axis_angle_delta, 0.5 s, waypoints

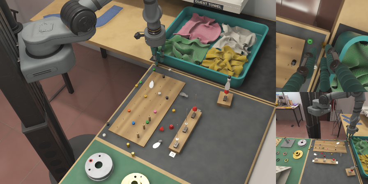R 548 78 853, 6 5 -100, -19 98 3, 23. Base. Camera 185 -996 1908, 14 64 -75, 95 -31 -9

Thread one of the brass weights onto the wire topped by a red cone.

position: -0.1 1.1 -2.4; rotation: 0.85 0.01 0.53 0.7; gripper: 2.4
